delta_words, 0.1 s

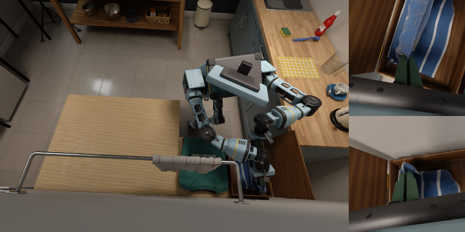R 555 1004 31, 27 75 -61, -96 24 -13, 2. L 557 979 248, 21 87 -45, -98 21 -5, 3. Base. Camera 1131, 3 91 42, 100 -4 0

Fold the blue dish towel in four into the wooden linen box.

R left 14 down 12 tipaway 1 cw 2 tipleft 2 close 2 L left 19 down 16 away 1 tipaway 0 close 3 B500500500
